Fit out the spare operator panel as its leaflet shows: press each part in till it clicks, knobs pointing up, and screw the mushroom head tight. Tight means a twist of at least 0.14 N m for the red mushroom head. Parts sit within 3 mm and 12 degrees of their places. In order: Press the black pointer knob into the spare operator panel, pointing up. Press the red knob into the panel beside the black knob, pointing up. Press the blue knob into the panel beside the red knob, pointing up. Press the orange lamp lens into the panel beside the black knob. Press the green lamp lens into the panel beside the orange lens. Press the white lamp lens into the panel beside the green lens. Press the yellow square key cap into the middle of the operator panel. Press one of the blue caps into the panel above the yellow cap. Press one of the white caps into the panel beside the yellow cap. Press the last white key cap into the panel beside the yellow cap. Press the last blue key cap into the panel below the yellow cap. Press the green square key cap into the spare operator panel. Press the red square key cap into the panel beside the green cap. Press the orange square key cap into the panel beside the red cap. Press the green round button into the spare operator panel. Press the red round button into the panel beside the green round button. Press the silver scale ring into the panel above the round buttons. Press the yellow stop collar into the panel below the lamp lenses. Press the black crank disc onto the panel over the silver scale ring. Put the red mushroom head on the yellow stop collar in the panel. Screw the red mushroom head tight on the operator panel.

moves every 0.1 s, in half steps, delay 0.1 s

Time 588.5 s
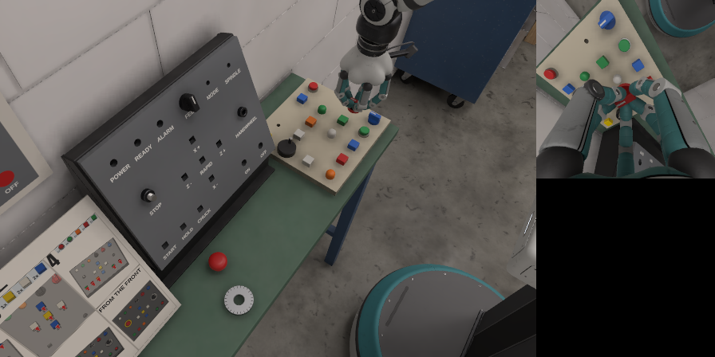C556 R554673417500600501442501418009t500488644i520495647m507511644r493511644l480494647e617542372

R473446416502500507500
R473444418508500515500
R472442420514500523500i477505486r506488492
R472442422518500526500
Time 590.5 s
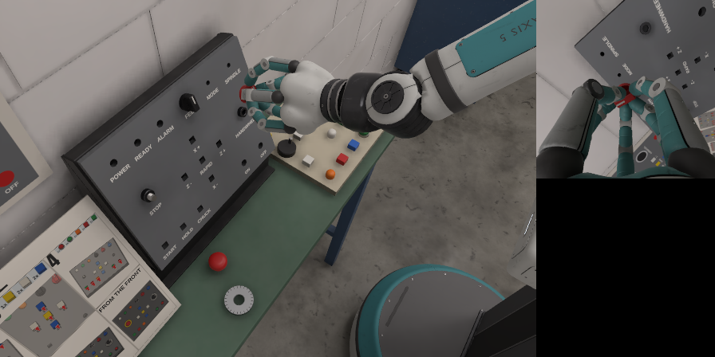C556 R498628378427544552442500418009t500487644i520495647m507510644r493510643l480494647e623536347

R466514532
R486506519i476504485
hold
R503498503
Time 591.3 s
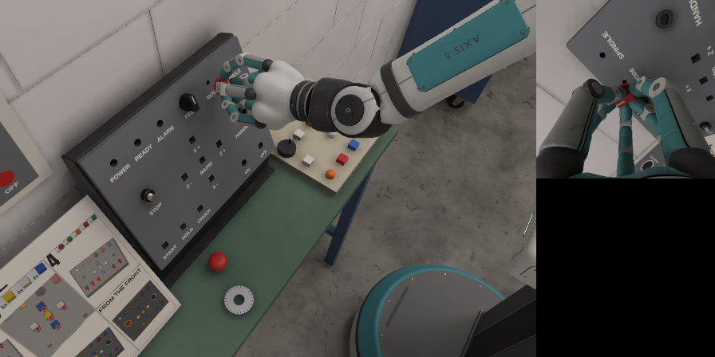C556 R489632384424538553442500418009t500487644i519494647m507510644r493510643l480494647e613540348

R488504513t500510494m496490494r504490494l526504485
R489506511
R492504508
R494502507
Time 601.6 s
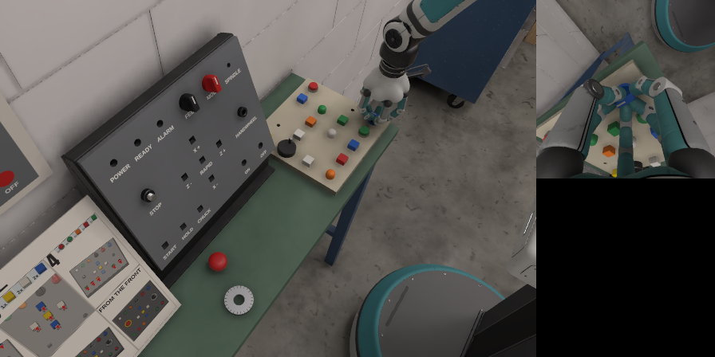C556 R575703437500600500442500418009t500488643i520494646m507511643r493511643l480494647e613556394

Ri478506487l523506487
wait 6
R501476496
R500452492
R494430476
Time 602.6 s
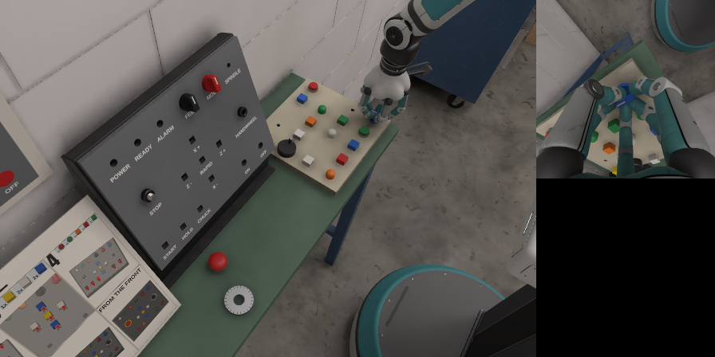C556 R575700437500600500442500418009t500487644i520494646m507511643r493510643l480494647e613555393

R488422459i477506487m494488492r506489493l524506486
R480418445
R477420433
R474424429501500502500
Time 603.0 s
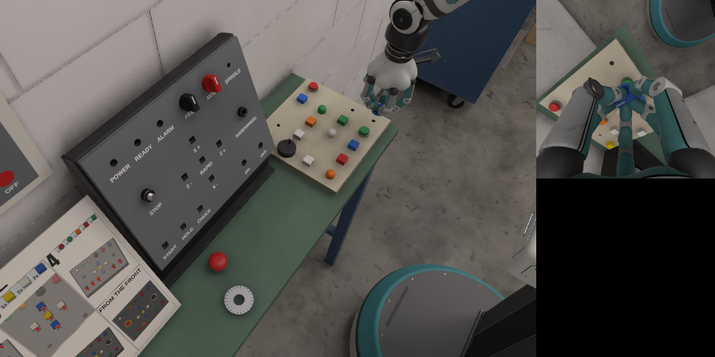C556 R571681425500600501442501418009t500487644i520494647m507510643r493510643l480494647e621542378

R473426426502500507500
R471426426506500514500
R471428426513500520500
R468428427516500525500
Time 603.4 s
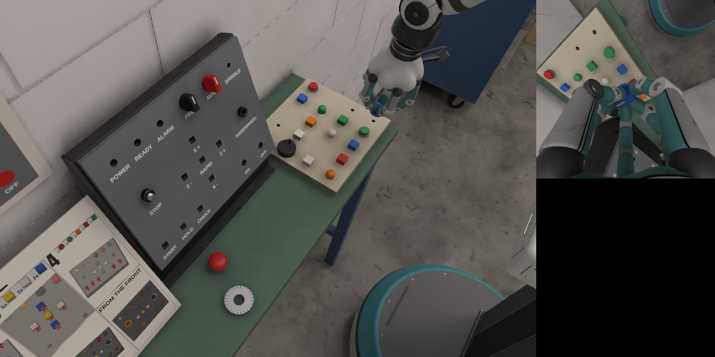C556 R564665409490599508442500418009t500487644i520494647m507510643r493510643l480494647e632534362

R466428426517500528500
R463430430519500528500
R460430433521500529500
R457432438521500531500
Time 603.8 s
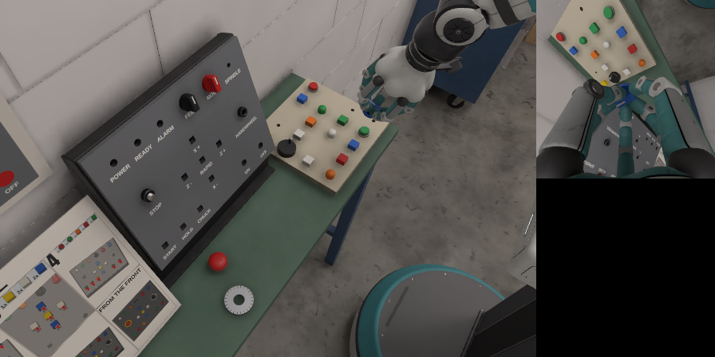C556 R556651395473594520442501419009t500487644i520494647m507510643r493510643l480494647e645530351

R453434444521500531500
R451438453519500530500i477505486m494489493r505489493l524505486
R447442460519500530500
R440448471519500528500
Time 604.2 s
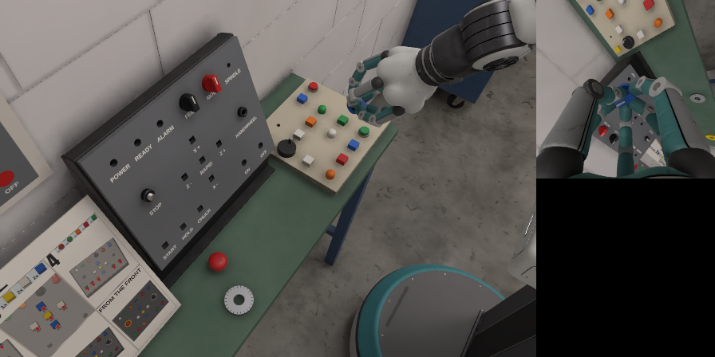C556 R543636383450579536442501419009t500487644i520494646m507510643r493510643l480494647e658530346

R431452481517500528500
R427462494518500526500
R425474508518500526500
R425484517516500525500
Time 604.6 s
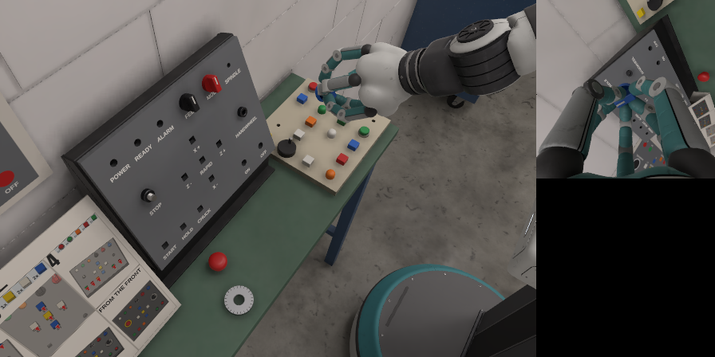C556 R527627381437563546442501419009t500487644i520494646m507510643r493510643l480494647e650530347

R424494527514500523500
R423504537516500523500m495490494r504489494l525505486
R426514544516500523500
R427520546513498520500
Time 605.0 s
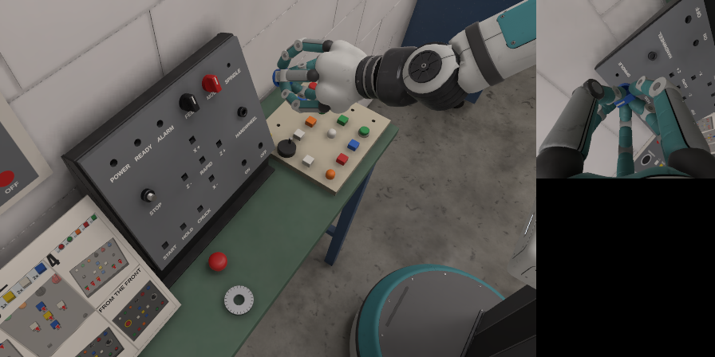C556 R511627386429548551442501419009t500487644i520494646m507510643r493510643l480494647e637531348

R438522545510498515500
R456520538506500510500
R475512524
R492504512
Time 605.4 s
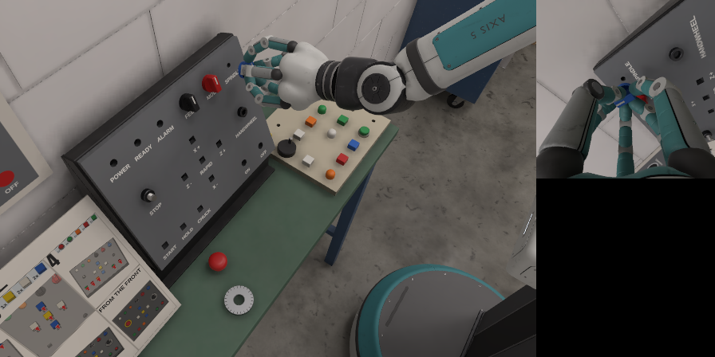C556 R498631394424538553443500418009t500487644i520494646m507510643r493510643l480494647e620537351

R503500505
hold
Ri476504486m496490494l525504485
hold
hold
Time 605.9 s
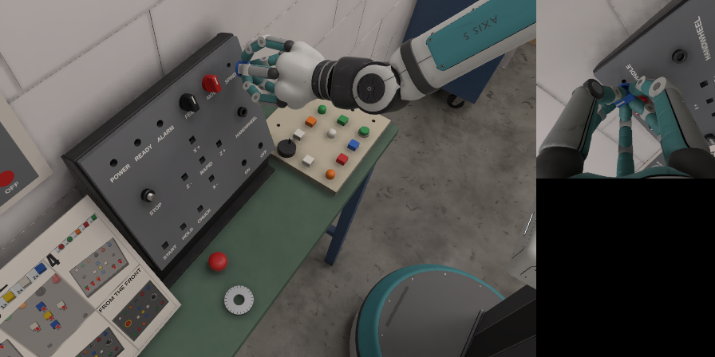C556 R497632395424538553442500418009t500487644i520494646m507510643r493510643l480494647e618538352

R503496503
hold
hold
R504498501t500510494r503490494
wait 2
R498500506
R492504512
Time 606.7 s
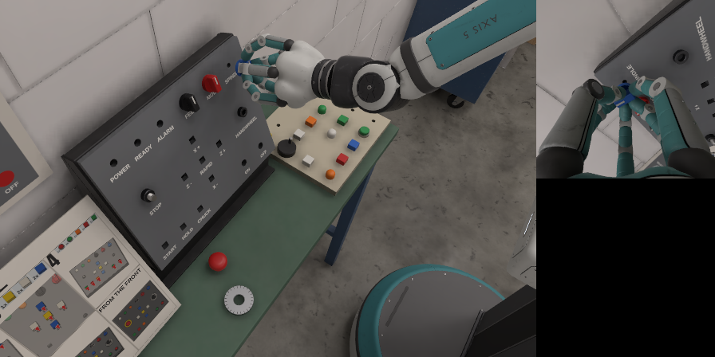C556 R497632396424538553442500418009t500487644i520494646m507510643r493510643l480494647e618538352

R490506514i476503486m496491495l526504485
R490504512
R491502510
R494502507
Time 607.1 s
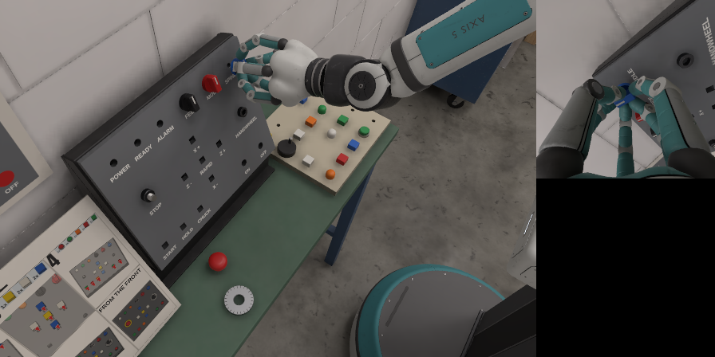C556 R495633398424538553442500418009t500487644i520494646m507510644r493510643l480494647e615539353

R495502505
R492502506
R490506508
R492504508
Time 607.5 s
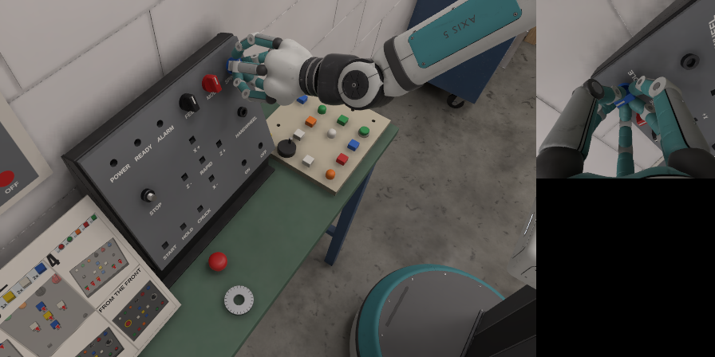C556 R492634400424538553442500418009t500487644i520494646m507510644r493510643l480494647e612541354

R496502505m497492495r502491495l526503485
R496502507
hold
R496502505500500500500
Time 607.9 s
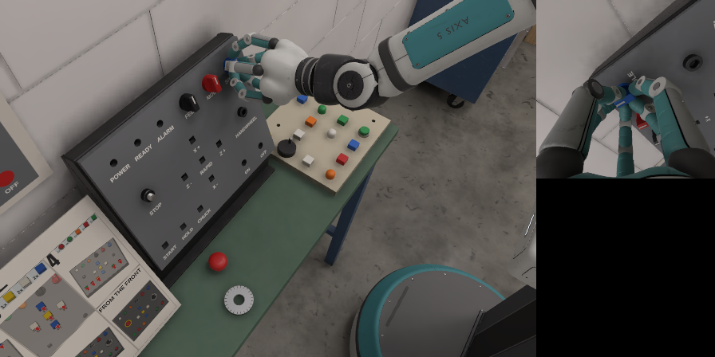C556 R491634400424538553442500418009t500487644i520494646m507510644r493510643l480494647e612541354

hold
hold
R501500502
R506498500
hold
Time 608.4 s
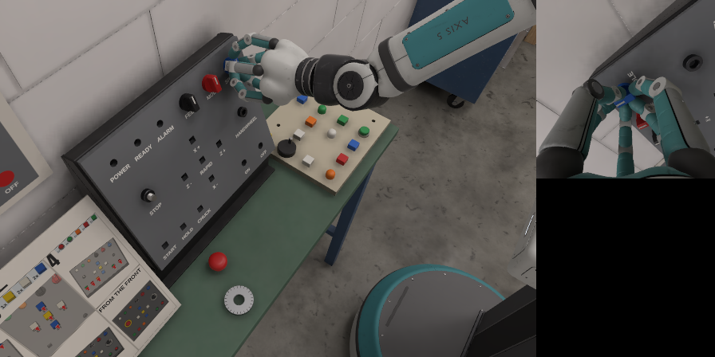C556 R491634400424538554442500418009t500487644i520494646m507510644r493510643l480494647e612541354

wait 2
Rt500505497i487501494m499496498r501495498l514502493
R504498501t500501500i499500500m500499500r500499500l501500500
Rt500499500i501500500m501500500r500501500l499500500
Rm501500500r499500500
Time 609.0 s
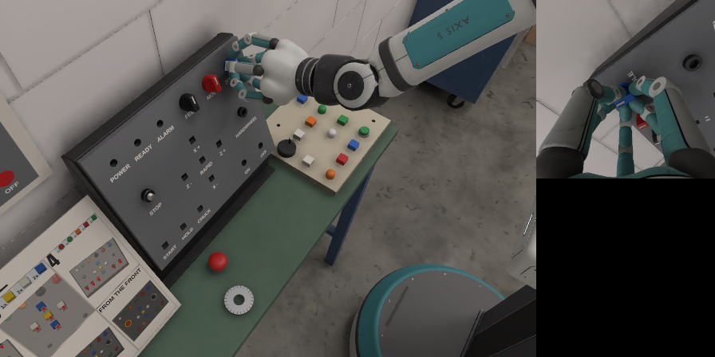C556 R492634400424538554442500418011t500486645i521494647m508511644r492511644l478494647e612541354

Rt500499499i500499499m501500499r499500499l500499499
Ri501499499m501501499r499501499l500499499
Rt500497500i503498500m502502500r498502500l498498500
R506496500t500498500i501499500r498501500l499499500
R520490489t500497500i502499500m502502500r498502500l497498500
R536482475499500498500i501500500l499500500
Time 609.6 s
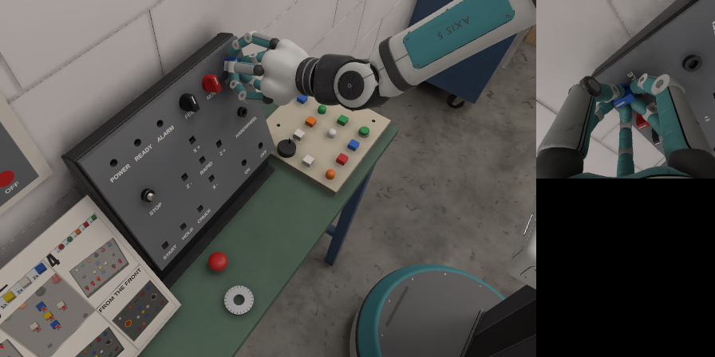C556 R492634400424538554442500418017t500483644i523493646m509513644r490513644l476493647e614540354

R553478459496496491500i500501500
R564480447492494483500t500497502i499500501m502503502r498503502l501500500
R571492439490492476500t500496502i499500500m503504502r497504502
R573504433489490472500t500495502m503504502r497504503l502500500
